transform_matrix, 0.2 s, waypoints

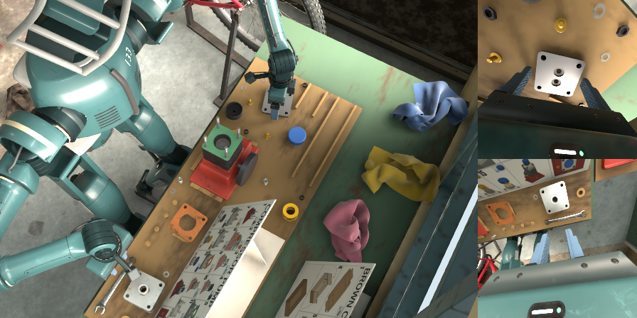R 303 -329 217, -1 0 -100, -2 -100 0, 32. L 393 328 34, 0 -1 -100, -30 96 0, 96. Base. Camera 750 -527 1696, -20 35 -91, 87 48 -1
right matrix: 1.000 -0.019 -0.009 0.303 -0.019 -1.000 0.005 -0.329 -0.009 -0.004 -1.000 0.217; gripper: 0.032
left matrix: -0.955 -0.295 -0.003 0.393 -0.295 0.955 -0.006 0.328 0.005 -0.005 -1.000 0.034; gripper: 0.096
base: 0.000 0.000 0.000

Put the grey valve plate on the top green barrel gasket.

right matrix: 1.000 -0.019 -0.009 0.303 -0.019 -1.000 0.005 -0.330 -0.009 -0.005 -1.000 0.217
left matrix: -0.956 -0.295 -0.001 0.393 -0.295 0.955 -0.006 0.328 0.003 -0.005 -1.000 0.030
